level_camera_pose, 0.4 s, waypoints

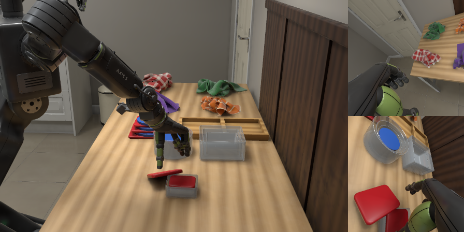R -5 500 933, 14 97 -19, 61 7 79, 96, tips 15 -12 123, 24 106 124, 6 106 125, -10 40 66, -21 39 59. L -455 145 1722, 0 100 0, -78 0 -62, 55, tips 15 -12 124, 21 -82 126, 4 -82 125, -12 -83 122, -27 -84 109. Base. Camera 591, 0 37 93, 100 0 0
R499625483514597481561507579096t500500500i500500500m500500500r500500500l500500500 L386536681500600500422500438055t500500500i500500500m500500500r500500500l500500500 B500500500

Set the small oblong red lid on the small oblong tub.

R495628488518592465586502550096t500500501 L386536680500600500422500438055l499499500
